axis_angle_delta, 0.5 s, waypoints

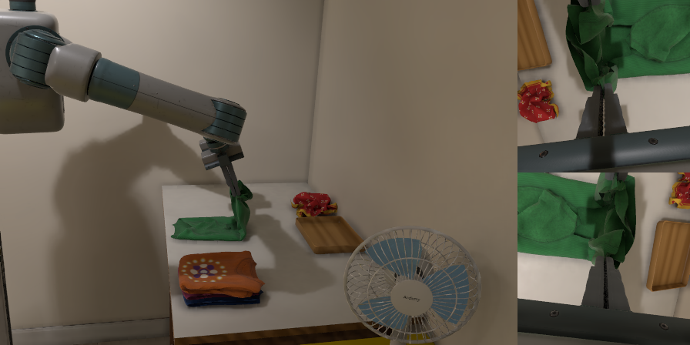R 654 -42 951, 37 0 -93, 89 -29 35, 3. L 692 85 951, 33 -13 -93, -90 26 -36, 4. Base. Camera 18 -1463 1539, 43 85 -32, 90 -43 5

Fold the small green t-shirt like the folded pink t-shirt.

right position: -6.4 1.7 -1.7; rotation: -0.31 -0.95 -0.10 4.0; gripper: 0.4
left position: -6.4 1.8 -1.7; rotation: -0.26 -0.96 -0.09 3.7; gripper: 0.3
base: 0.0 0.0 0.0
